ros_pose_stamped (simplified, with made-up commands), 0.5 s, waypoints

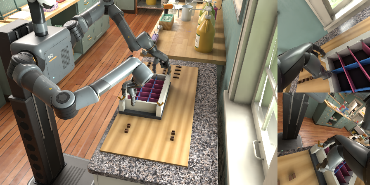R 495 10 113, -2 1 -100, -70 71 2, 41, tips 17 8 124, 27 89 125, 6 44 75, -13 40 67. L 575 341 114, 1 1 -100, -96 -28 -1, 40, tips 17 -9 124, 27 -87 125, 6 -44 74, -13 -40 67. Base. Camera 880 -1019 874, -26 79 -55, 95 31 0
right_pose: {position: {x: 0.4947, y: 0.0100, z: 0.1127}, orientation: {x: 0.379, y: -0.925, z: -0.007, w: 0.007}}
right_gripper: {position: 0.0414}
right_thumb: {thumb_x: 0.0170, thumb_y: 0.0084, thumb_z: 0.1236}
right_index: {index_x: 0.0274, index_y: 0.0890, index_z: 0.1246}
right_middle: {middle_x: 0.0056, middle_y: 0.0437, middle_z: 0.0751}
right_ring: {ring_x: -0.0131, ring_y: 0.0402, ring_z: 0.0667}
left_pose: {position: {x: 0.5752, y: 0.3409, z: 0.1137}, orientation: {x: -0.800, y: 0.600, z: 0.000, w: 0.006}}
left_gripper: {position: 0.0405}
left_thumb: {thumb_x: 0.0168, thumb_y: -0.0086, thumb_z: 0.1238}
left_index: {index_x: 0.0272, index_y: -0.0871, index_z: 0.1252}
left_middle: {middle_x: 0.0056, middle_y: -0.0442, middle_z: 0.0745}
left_ring: {ring_x: -0.0131, ring_y: -0.0403, ring_z: 0.0666}
base: {forward: 0.0000, left: 0.0000, turn_left: 0.000}

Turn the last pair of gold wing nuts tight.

right_pose: {position: {x: 0.4939, y: -0.0105, z: 0.1133}, orientation: {x: 0.378, y: -0.926, z: -0.007, w: 0.004}}
right_gripper: {position: 0.0373}
right_thumb: {thumb_x: 0.0171, thumb_y: 0.0085, thumb_z: 0.1236}
right_index: {index_x: 0.0263, index_y: 0.0809, index_z: 0.1246}
right_middle: {middle_x: 0.0056, middle_y: 0.0437, middle_z: 0.0754}
right_ring: {ring_x: -0.0131, ring_y: 0.0402, ring_z: 0.0661}
left_pose: {position: {x: 0.5646, y: 0.3638, z: 0.1134}, orientation: {x: -0.799, y: 0.601, z: 0.001, w: 0.006}}
left_gripper: {position: 0.0378}
left_thumb: {thumb_x: 0.0169, thumb_y: -0.0088, thumb_z: 0.1239}
left_index: {index_x: 0.0270, index_y: -0.0796, index_z: 0.1243}
left_middle: {middle_x: 0.0056, middle_y: -0.0443, middle_z: 0.0740}
left_ring: {ring_x: -0.0133, ring_y: -0.0403, ring_z: 0.0667}
base: {forward: 0.0000, left: 0.0000, turn_left: 0.001}
